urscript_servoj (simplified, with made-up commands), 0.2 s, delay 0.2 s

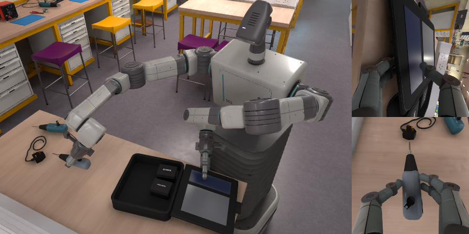R joints 100 32 -81 58 -132 97 -3, 769 -366 896, 19 -54 -82, -92 -40 5, 34, tips 0 -25 144, 12 26 146, -12 27 146. L joints 123 -5 -119 111 -108 104 148, 447 49 853, 64 51 -58, 49 30 82, 39, tips 0 28 146, 12 -27 147, -12 -27 147. Torso joints 167. Camera 1038 435 1709, -57 -53 -63, -68 73 1
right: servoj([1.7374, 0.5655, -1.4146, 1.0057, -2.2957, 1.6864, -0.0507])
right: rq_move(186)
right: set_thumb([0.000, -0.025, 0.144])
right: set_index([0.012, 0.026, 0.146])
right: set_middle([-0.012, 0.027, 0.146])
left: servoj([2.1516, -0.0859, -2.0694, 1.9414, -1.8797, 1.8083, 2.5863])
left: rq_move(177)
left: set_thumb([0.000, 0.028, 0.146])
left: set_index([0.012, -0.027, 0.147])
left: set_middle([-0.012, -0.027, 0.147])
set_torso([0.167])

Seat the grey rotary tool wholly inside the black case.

right: servoj([1.7597, 0.6054, -1.4514, 1.0911, -2.2807, 1.6571, -0.3011])
right: rq_move(216)
right: set_thumb([0.000, -0.003, 0.136])
right: set_index([0.012, 0.007, 0.140])
right: set_middle([-0.012, 0.008, 0.141])
left: servoj([2.1502, -0.0893, -2.0725, 1.9397, -1.8810, 1.8094, 2.5877])
left: rq_move(173)
left: set_index([0.012, -0.028, 0.147])
left: set_middle([-0.012, -0.032, 0.147])
